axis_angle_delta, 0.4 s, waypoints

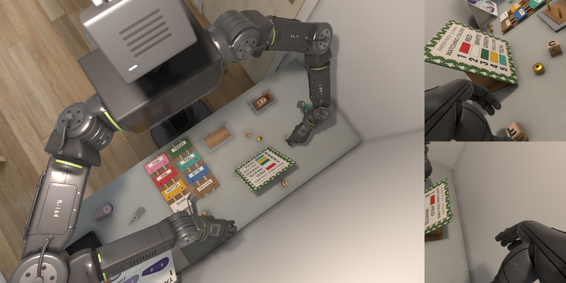R 457 -85 343, 0 0 -100, 72 69 0, 81, tips 13 -10 103, 18 89 104, 3 90 105, -11 90 102, -24 88 86. L 376 381 67, 0 0 -100, -41 91 0, 40, tips 13 -13 105, 20 -66 105, 5 -66 105, -9 -34 55, -18 -33 50. Base. Camera 326 -28 1162, -12 8 -99, 55 84 1

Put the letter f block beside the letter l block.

right position: 0.0 0.0 0.0; thumb: 0.0 0.0 0.0; ring: 0.0 0.0 0.0
left position: 0.2 0.1 -3.5; rotation: -0.06 0.06 1.00 0.5; gripper: 3.2; thumb: 0.0 -0.5 0.0; index: 0.0 0.4 0.0; middle: 0.0 0.5 0.0; ring: 0.0 0.0 0.0; little: 0.0 0.0 0.0
base: 0.0 0.0 0.0
